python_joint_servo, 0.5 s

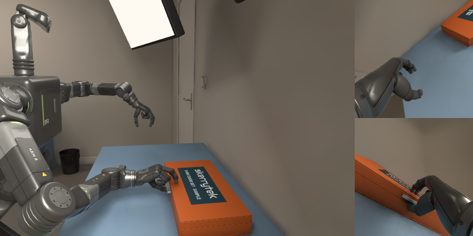R joints 40 34 -80 105 -47 -71 98, 522 -99 841, 77 0 -64, 64 0 77, 34, tips 15 23 124, 24 71 126, 6 72 126, -10 40 66, -22 39 60. L joints 79 86 -77 121 66 -61 41, 429 382 972, 0 0 -100, -100 -1 0, 57, tips 15 -11 124, 24 -83 126, 7 -83 125, -10 -40 66, -22 -39 60. Torso joints 290. Base. Camera 423 -940 1267, 14 97 -19, 99 -15 0
right.servo_j([0.693, 0.596, -1.403, 1.835, -0.829, -1.237, 1.719])
right.gripper.move(0.034)
right.move_thumb(0.015, 0.023, 0.124)
right.move_index(0.024, 0.071, 0.126)
right.move_middle(0.006, 0.072, 0.126)
right.move_ring(-0.010, 0.040, 0.066)
right.move_little(-0.022, 0.039, 0.060)
left.servo_j([1.381, 1.507, -1.335, 2.108, 1.153, -1.063, 0.710])
left.gripper.move(0.057)
left.move_thumb(0.015, -0.011, 0.124)
left.move_index(0.024, -0.083, 0.126)
left.move_middle(0.007, -0.083, 0.125)
left.move_ring(-0.010, -0.040, 0.066)
left.move_little(-0.022, -0.039, 0.060)
torso.move(0.290)
base.move(0.000, 0.000, 0.000)

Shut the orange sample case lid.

right.servo_j([0.674, 0.622, -1.421, 1.917, -0.841, -1.290, 1.694])
right.gripper.move(0.039)
right.move_thumb(0.015, 0.019, 0.124)
right.move_index(0.024, 0.075, 0.125)
right.move_middle(0.006, 0.075, 0.126)
right.move_little(-0.022, 0.039, 0.059)
left.servo_j([1.382, 1.507, -1.334, 2.108, 1.154, -1.065, 0.709])
left.move_index(0.024, -0.083, 0.125)
left.move_little(-0.021, -0.039, 0.059)
